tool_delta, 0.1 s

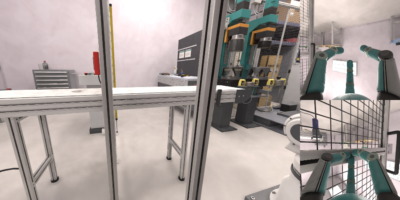R -639 -33 -554, -75 43 51, -67 -45 -59, 6, tips 0 -8 143, 12 7 147, -8 9 145. L -564 -16 -1096, -85 50 13, 13 44 -89, 45, tips 0 38 147, 23 -13 147, -23 -14 147. Base. Camera 1014, 0 24 97, 100 -1 0

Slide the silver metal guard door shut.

R418409556516491508509t500490506i501500500m494498502 L484490490494498497488t500487500i496502500m504502500 B500500499
